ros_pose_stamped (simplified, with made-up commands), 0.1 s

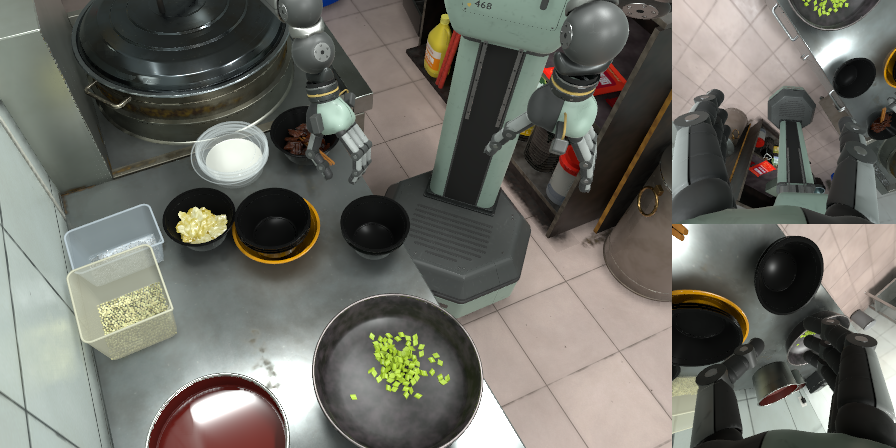R 550 -211 210, 35 37 -86, -5 92 38, 46, tips 0 -33 145, 23 30 147, 0 31 147, -23 31 147. L 558 122 388, 0 0 -100, 0 -100 0, 126, tips 0 76 145, 23 -74 147, 0 -74 147, -23 -74 147. Camera 1235 44 1067, -54 -21 -82, -36 93 0
right_pose: {position: {x: 0.5496, y: -0.2109, z: 0.2095}, orientation: {x: 0.008, y: 0.964, z: 0.196, w: 0.178}}
right_gripper: {position: 0.0457}
right_thumb: {thumb_x: 0.0000, thumb_y: -0.0326, thumb_z: 0.1449}
right_index: {index_x: 0.0230, index_y: 0.0305, index_z: 0.1468}
right_middle: {middle_x: 0.0000, middle_y: 0.0308, middle_z: 0.1467}
right_ring: {ring_x: -0.0230, ring_y: 0.0307, ring_z: 0.1467}
left_pose: {position: {x: 0.5580, y: 0.1221, z: 0.3883}, orientation: {x: -1.000, y: 0.000, z: 0.001, w: 0.001}}
left_gripper: {position: 0.1261}
left_thumb: {thumb_x: 0.0000, thumb_y: 0.0758, thumb_z: 0.1449}
left_index: {index_x: 0.0230, index_y: -0.0741, index_z: 0.1465}
left_middle: {middle_x: 0.0000, middle_y: -0.0741, middle_z: 0.1465}
left_ring: {ring_x: -0.0230, ring_y: -0.0741, ring_z: 0.1465}

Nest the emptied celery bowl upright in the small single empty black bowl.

finished: true
